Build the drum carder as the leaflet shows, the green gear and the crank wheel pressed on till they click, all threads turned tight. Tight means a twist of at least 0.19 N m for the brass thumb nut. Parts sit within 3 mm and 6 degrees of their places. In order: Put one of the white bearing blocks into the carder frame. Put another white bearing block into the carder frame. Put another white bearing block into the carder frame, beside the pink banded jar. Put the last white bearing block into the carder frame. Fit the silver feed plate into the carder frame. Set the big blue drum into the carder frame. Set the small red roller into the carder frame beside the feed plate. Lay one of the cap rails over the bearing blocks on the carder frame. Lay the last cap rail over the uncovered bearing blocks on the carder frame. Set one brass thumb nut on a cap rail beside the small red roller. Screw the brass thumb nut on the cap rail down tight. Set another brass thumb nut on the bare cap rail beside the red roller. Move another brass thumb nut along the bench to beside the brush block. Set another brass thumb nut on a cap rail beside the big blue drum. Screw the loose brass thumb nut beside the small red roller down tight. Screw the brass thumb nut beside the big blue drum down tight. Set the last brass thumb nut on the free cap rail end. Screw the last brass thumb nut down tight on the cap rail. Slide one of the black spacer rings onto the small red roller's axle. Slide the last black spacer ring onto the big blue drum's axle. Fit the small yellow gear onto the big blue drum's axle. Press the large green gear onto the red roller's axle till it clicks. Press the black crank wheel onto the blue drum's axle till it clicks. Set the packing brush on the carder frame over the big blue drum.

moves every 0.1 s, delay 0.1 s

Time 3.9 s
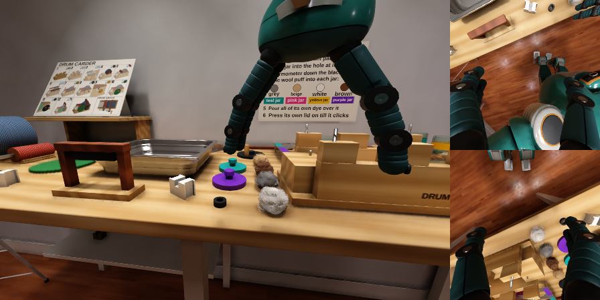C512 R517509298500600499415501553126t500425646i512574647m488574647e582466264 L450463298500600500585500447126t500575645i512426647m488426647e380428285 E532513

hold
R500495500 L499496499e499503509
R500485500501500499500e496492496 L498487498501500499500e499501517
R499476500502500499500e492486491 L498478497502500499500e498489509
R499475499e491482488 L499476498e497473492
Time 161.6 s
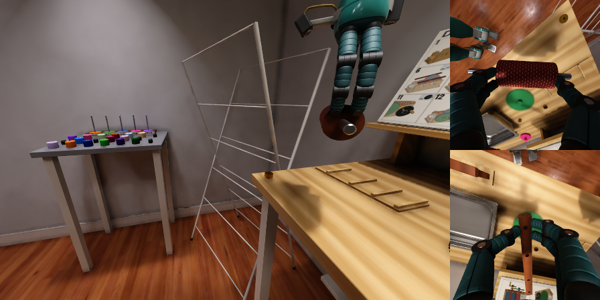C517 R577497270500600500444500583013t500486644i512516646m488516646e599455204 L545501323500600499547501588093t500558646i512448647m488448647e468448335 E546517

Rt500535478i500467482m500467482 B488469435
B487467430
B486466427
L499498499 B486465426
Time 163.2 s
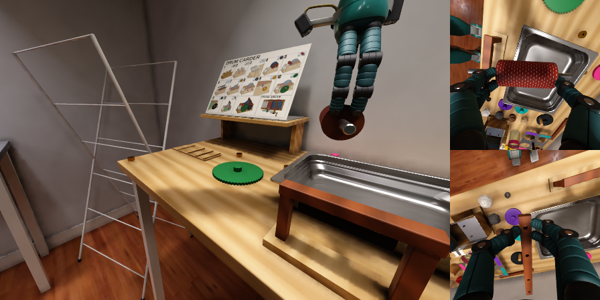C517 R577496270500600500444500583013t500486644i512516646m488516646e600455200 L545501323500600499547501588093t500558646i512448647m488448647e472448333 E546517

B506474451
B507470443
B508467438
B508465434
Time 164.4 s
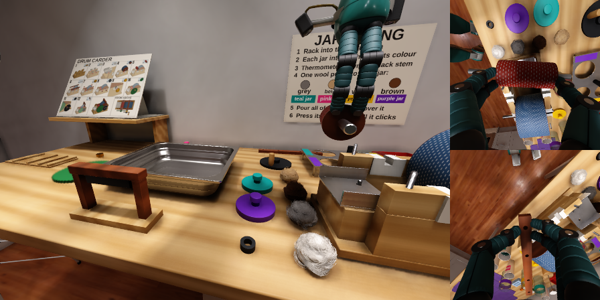C517 R577497270499600500444500583013t500486644i512516646m488516646e599455202 L545501323499600499547501588093t500558646i512448647m488448647e469447334 E546517

B502490480
B501496491
hold
hold
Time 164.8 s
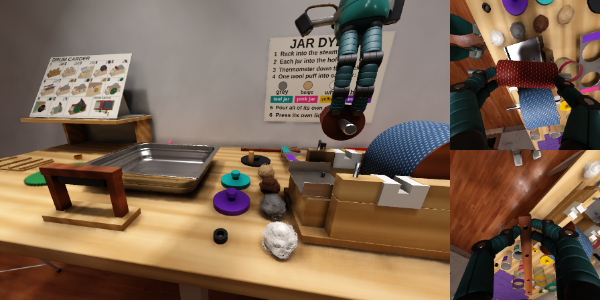C517 R577496270500600500444500583013t500486644i512516646m488516646e600455200 L545501323500600499547501588093t500558646i512448647m488448647e471447334 E546517

hold
hold
hold
hold
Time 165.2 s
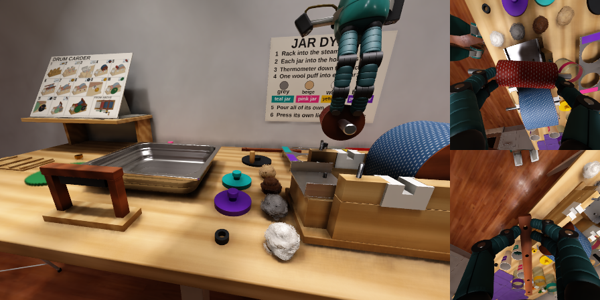C517 R577497270500600500444500583013t500486644i512516646m488516646e600455200 L545501323500600499547501588093t500558646i512448647m488448647e471448334 E546517

hold
E493500
E471500
E439500
E408500
E390500
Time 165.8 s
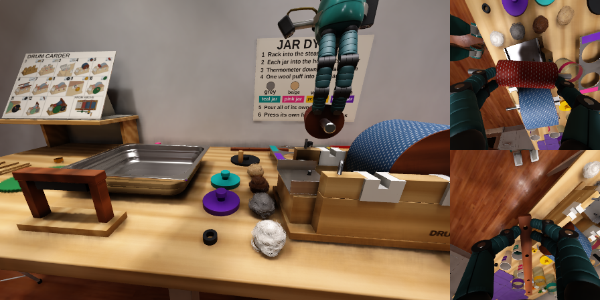C517 R571497281500600500432500574013t500486644i512516646m488516646e603455216 L531501329500600499533501594093t500558646i512448647m488448647e456448329 E537517

E391500
E411500
E445500
hold
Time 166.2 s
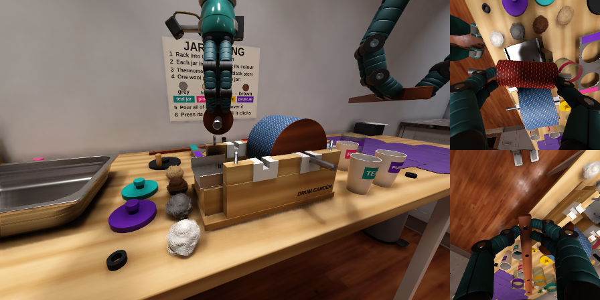C517 R543497308500600500407500538013t500486644i512516646m488516646e601455262 L487501334500600499490501600093t500558646i512448647m488448647e420448302 E512517

hold
hold
hold
hold
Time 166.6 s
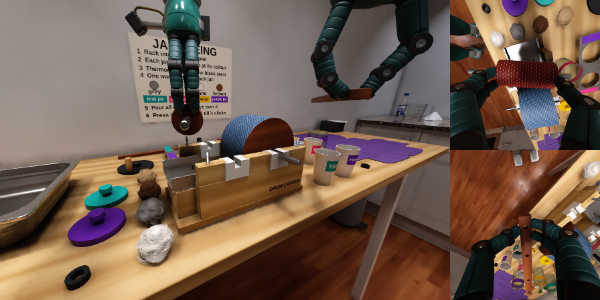C517 R539497310500600500405500533013t500486644i512516646m488516646e599455268 L481501334500600499485501599093t500558646i512448647m488448647e416448298 E509517

hold
L511492507500493500500
L523485513500487500500
L527486515500485500500
L523493514500486500500
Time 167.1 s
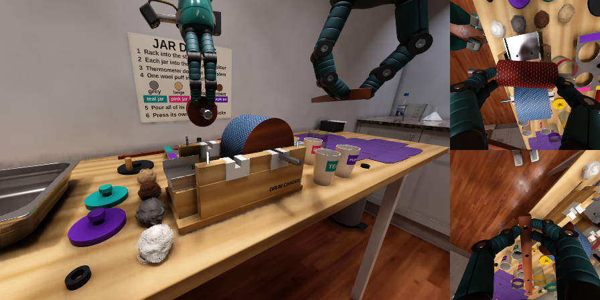C517 R539497310500600500405500533013t500486644i512516646m488516646e599455268 L488497338500600499470501595093t500558646i512448647m488448647e425446299 E509517

L519501512500487500500
L515509509500489500500
L509523506500493500500
L504534503500496500500
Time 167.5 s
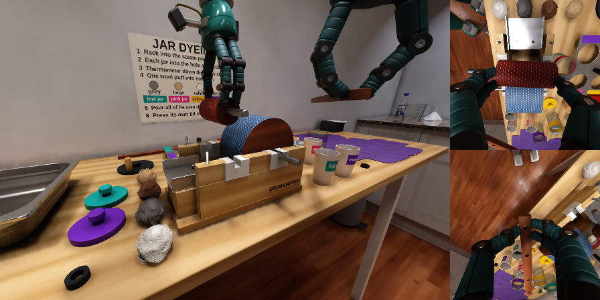C517 R539497310500600500405500533013t500486644i512516646m488516646e599455268 L495502342500600499455501590093t500558646i512448647m488448647e433448301 E509517

L500531500
L500518499
Rt500534480i500467481 L500507500
L500503500
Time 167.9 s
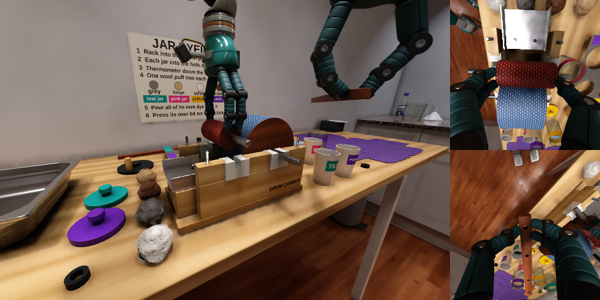C517 R539496310500600500405500533013t500485645i512515646m488516646e599455268 L495512342500600499454501589093t500558646i512448647m488448647e433453302 E509517

hold
hold
hold
hold
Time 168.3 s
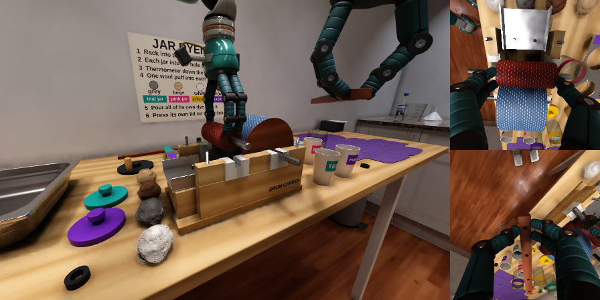C517 R539497310500600500405500533013t500485645i512515645m488515646e599455268 L495512342500600499454501589093t500558646i512448647m488448647e433453302 E509517

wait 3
L499499500
hold
hold
Lt500455494i500534495m500534495
hold
L500499499
L500500497
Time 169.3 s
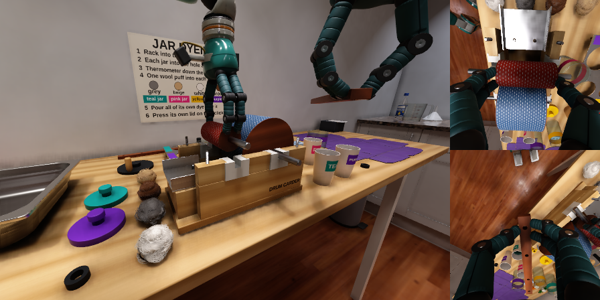C517 R539497310500600500405500533013t500485645i512515645m488515646e599455268 L495512342500600499454501589093t500558646i512448646m488448646e432453302 E509517

L500501496501499500500
L499501495
L499500495
L500500497
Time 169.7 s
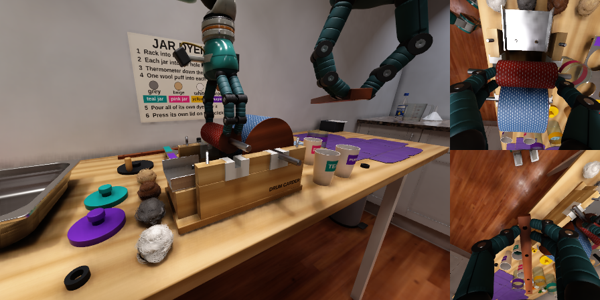C517 R539497310500600500405500533013t500485645i512515645m488515646e599455268 L495512341500600499454501589093t500558646i512448646m488448646e431453302 E509517

hold
L500499499
hold
hold
hold
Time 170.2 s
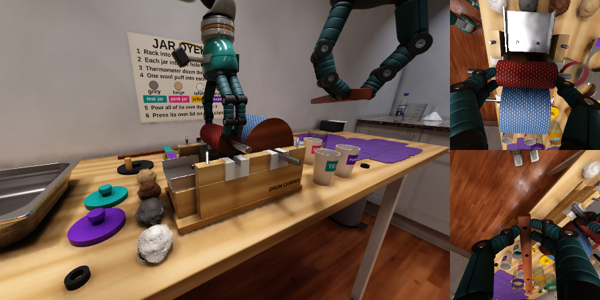C517 R539497310500600500405500533013t500485645i512515645m488515646e599455268 L495512340500600499454501589093t500558646i512448646m488448646e430453302 E509517

hold
L500499501
L500500501
L500501500
L500503500
L500503500
